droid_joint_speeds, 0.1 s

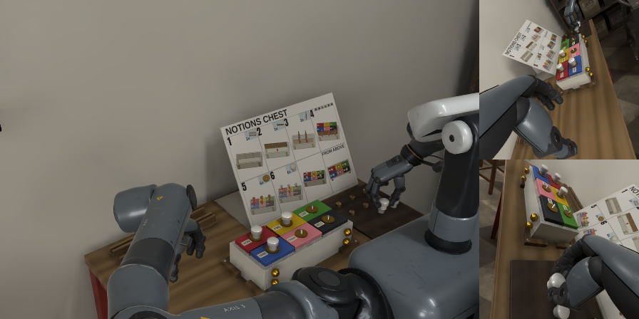R joints 84 103 -100 107 136 -44 -61, 500 -383 84, 0 0 -100, 53 85 0, 21, tips 17 26 123, 25 62 125, 6 63 124, -13 42 58. L joints 90 116 -83 136 125 -50 -28, 438 260 209, 1 0 -100, -52 85 0, 66, tips 17 -6 124, 27 -88 125, 6 -88 125, -13 -40 67. Torso joints 591. Base. Camera -333 623 936, 73 -47 -50, -54 -84 0

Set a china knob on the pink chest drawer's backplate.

[0.21, 0.22, 0.28, 0.09, -0.07, -0.43, 0.32, 0.94, 0.002, 0.013, -0.007, 0.000, 0.000, 0.000, 0.000, 0.000, 0.000, 0.000, 0.000, 0.000, 0.00, -0.01, 0.00, 0.00, 0.00, 0.00, 0.00, 0.31, 0.000, 0.000, 0.000, 0.000, 0.000, 0.000, 0.000, 0.000, 0.000, 0.000, 0.000, 0.000, 0.000, 0.000, 0.000, 0.00]
